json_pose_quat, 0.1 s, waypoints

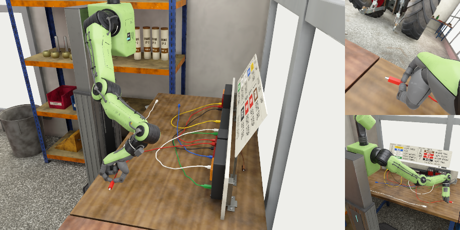R 363 -599 60, -2 -21 -98, -98 -19 6, 0, tips 18 38 106, 19 54 108, 7 45 63, -10 43 55. Base. Camera 834 -1243 697, -32 84 -44, 93 36 0
{"arm": {"position": [0.363, -0.599, 0.060], "rotation": [0.089, 0.769, -0.631, 0.059], "gripper": 0.000, "thumb": [0.018, 0.038, 0.106], "index": [0.019, 0.054, 0.108], "middle": [0.007, 0.045, 0.063], "ring": [-0.010, 0.043, 0.055]}, "base": [0.000, 0.000, 0.000]}

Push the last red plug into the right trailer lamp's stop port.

{"arm": {"position": [0.415, -0.589, 0.088], "rotation": [0.018, 0.863, -0.502, 0.048], "thumb": [0.019, 0.043, 0.104], "index": [0.020, 0.049, 0.105], "ring": [-0.011, 0.043, 0.056]}}
